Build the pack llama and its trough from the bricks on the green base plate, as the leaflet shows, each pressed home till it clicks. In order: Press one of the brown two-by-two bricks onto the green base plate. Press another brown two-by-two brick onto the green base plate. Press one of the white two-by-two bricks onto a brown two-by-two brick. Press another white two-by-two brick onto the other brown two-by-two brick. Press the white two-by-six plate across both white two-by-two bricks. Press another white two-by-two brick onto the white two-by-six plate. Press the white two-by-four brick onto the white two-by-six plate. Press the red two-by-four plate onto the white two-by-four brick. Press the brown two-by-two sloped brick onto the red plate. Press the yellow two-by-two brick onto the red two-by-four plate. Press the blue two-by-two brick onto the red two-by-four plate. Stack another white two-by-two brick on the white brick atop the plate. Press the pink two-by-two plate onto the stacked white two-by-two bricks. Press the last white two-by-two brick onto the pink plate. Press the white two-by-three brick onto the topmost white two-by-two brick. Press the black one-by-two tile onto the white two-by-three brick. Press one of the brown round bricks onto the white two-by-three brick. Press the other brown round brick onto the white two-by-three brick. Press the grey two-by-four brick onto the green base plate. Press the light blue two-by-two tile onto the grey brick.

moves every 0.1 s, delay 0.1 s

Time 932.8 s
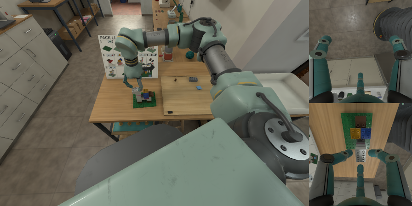C556 R474608351500600500459500409045t500469646i526516647m474515646e544543351 L369567240500600500589500545142t500582647i571459647m429459647e373517170 E473556

R502499500
hold
hold
hold
hold
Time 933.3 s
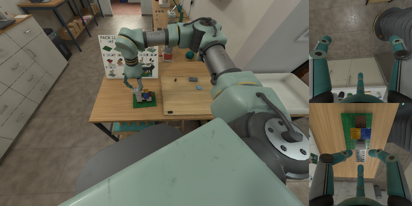C556 R474608352500600500459500409046t500469646i526516647m473516647e544543351 L369567240500600500589500545142t500582647i571459647m429459647e373517170 E473556

R502500499t500504500i496497500m505497500
hold
Rt500504500i496497500
R503500500t500504500i496497500m505497500
R503501500t500504500i496497500m505497500
